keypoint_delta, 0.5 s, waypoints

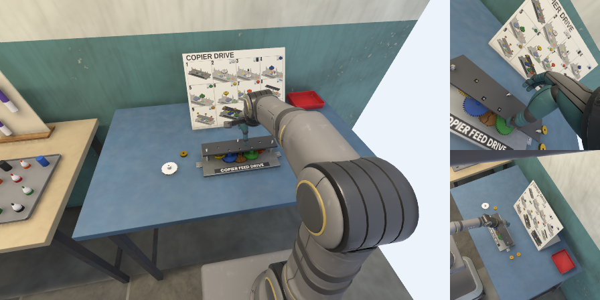R 63 459 510, 1 100 0, -8 0 100, 68, tips 12 -2 104, 20 79 105, 6 79 105. Base. Head -9 47. Camera 573, 0 73 69, 100 0 0

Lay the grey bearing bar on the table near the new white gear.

R491551500505500504492500493t500501500i500500500m500499500 B500500500
